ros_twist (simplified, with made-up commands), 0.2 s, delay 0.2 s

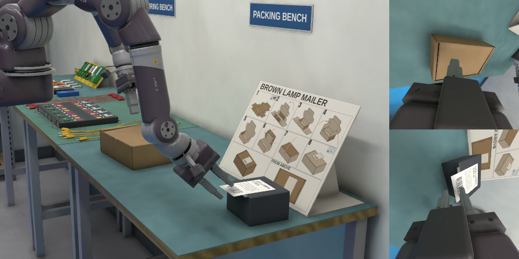R 391 -538 87, 69 -12 -71, 70 -14 70, 28. L 515 112 138, -1 -40 -91, 1 -91 40, 0. Base. Camera -366 -1501 546, 56 79 -25, 82 -57 0

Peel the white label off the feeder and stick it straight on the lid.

right_twist: {linear: {x: 0.012, y: -0.004, z: 0.004}, angular: {x: 0.00, y: 0.00, z: 0.00}}
right_gripper: {position: 0.028}
left_twist: {linear: {x: 0.000, y: 0.000, z: 0.000}, angular: {x: 0.00, y: 0.00, z: 0.00}}
left_gripper: {position: 0.001}
cmd_vel: {linear: {x: 0.000, y: 0.000}, angular: {z: 0.00}}
